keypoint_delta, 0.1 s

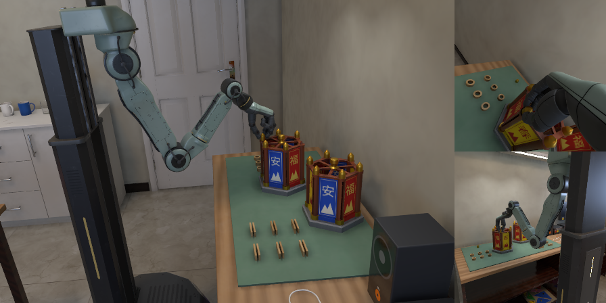R 112 544 1492, 6 100 2, 91 -6 41, 12, tips 20 40 148, 31 70 149, 8 73 150, -13 52 67. Base. Camera 774, -3 38 92, 100 7 0

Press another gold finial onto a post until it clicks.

R501501499495501498503500502t500500500i501500500m500501500r500500500 B500500500
